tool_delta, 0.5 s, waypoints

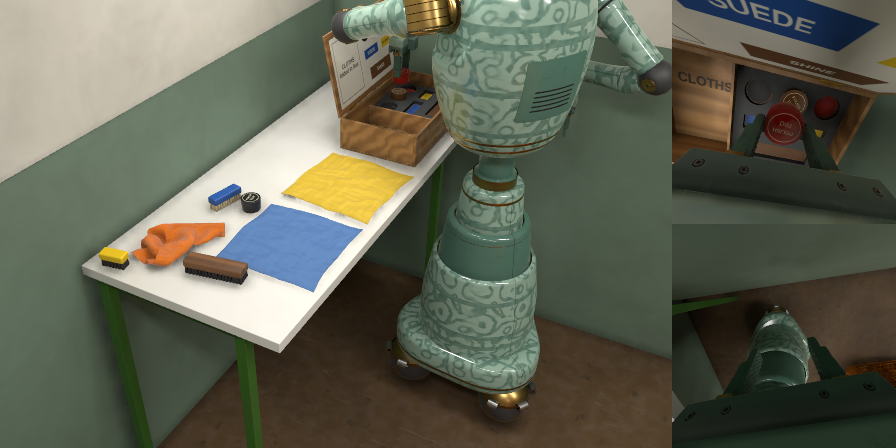R 660 1043 2003, 0 100 0, 92 0 -39, 64. L 204 915 2165, 0 100 0, 47 0 88, 53. Base. Camera 1075, 0 57 82, 100 0 0

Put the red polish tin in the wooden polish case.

R500500500 L509585518499500500490
